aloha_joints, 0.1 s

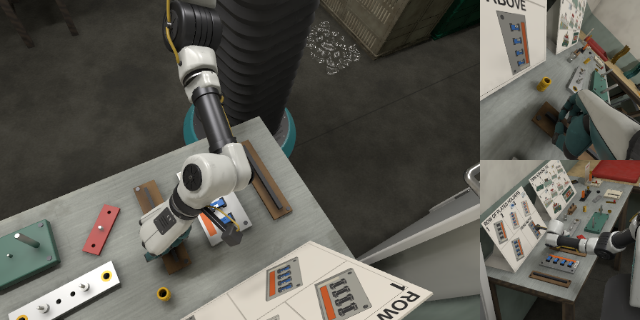R joints 28 29 50 -12 -73 83, 447 -609 13, 0 -1 -100, -5 -100 1, 0, tips 17 35 105, 19 56 107, 7 44 68, -10 41 61, -22 40 55. Torso joints 397. Base. Camera 625 -629 684, -33 35 -88, 62 78 8
[0.485, 0.509, 0.865, -0.210, -1.279, 1.448, 0.00, 0.017, 0.035, 0.105, 0.019, 0.056, 0.107, 0.007, 0.044, 0.068, -0.010, 0.041, 0.061, -0.022, 0.040, 0.055, 0.397, 0.000, 0.000, 0.000]

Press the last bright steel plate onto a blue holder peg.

[0.480, 0.496, 0.933, -0.220, -1.371, 1.479, 0.00, 0.017, 0.036, 0.105, 0.019, 0.054, 0.107, 0.007, 0.044, 0.069, -0.010, 0.041, 0.061, -0.021, 0.040, 0.055, 0.397, 0.000, 0.000, 0.000]
